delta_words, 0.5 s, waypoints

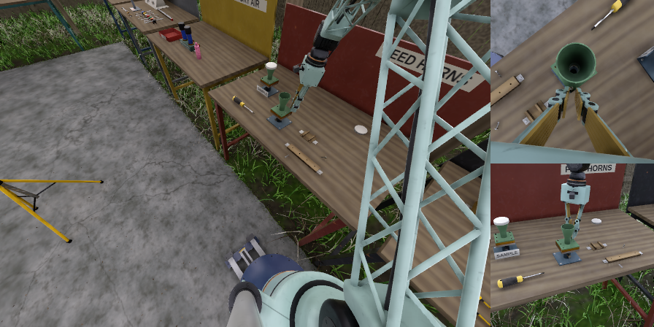R 278 599 778, -14 99 1, 12 1 99, 16. Camera 710, 0 84 55, 100 0 0

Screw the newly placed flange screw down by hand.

R left 13 up 2 near 11 tipaway 1 close 3
